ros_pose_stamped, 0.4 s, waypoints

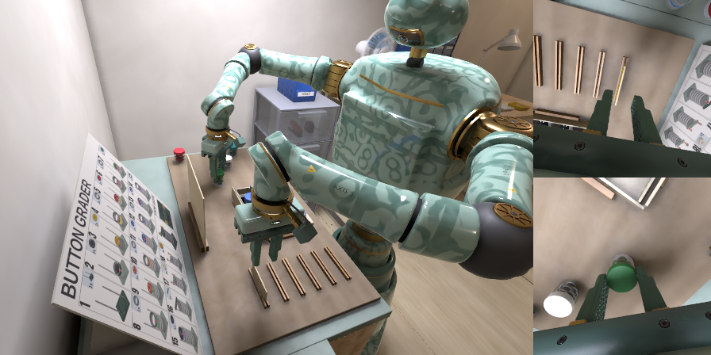R 481 -258 61, 0 0 -100, 76 65 0, 37. L 531 157 129, 0 0 -100, 100 -7 0, 26. Base. Camera 729 470 552, -42 -72 -55, -89 45 9
right_pose: {position: {x: 0.4815, y: -0.2584, z: 0.0606}, orientation: {x: 0.416, y: 0.909, z: 0.001, w: 0.001}}
right_gripper: {position: 0.0369}
left_pose: {position: {x: 0.5315, y: 0.1571, z: 0.1294}, orientation: {x: -0.732, y: -0.681, z: -0.001, w: 0.000}}
left_gripper: {position: 0.0257}
base: {forward: 0.0000, left: 0.0000, turn_left: 0.000}

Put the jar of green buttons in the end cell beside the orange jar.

right_pose: {position: {x: 0.4623, y: -0.2372, z: 0.0972}, orientation: {x: 0.416, y: 0.909, z: 0.002, w: 0.004}}
right_gripper: {position: 0.0340}
left_pose: {position: {x: 0.5305, y: 0.1561, z: 0.1296}, orientation: {x: -0.730, y: -0.683, z: -0.001, w: 0.001}}
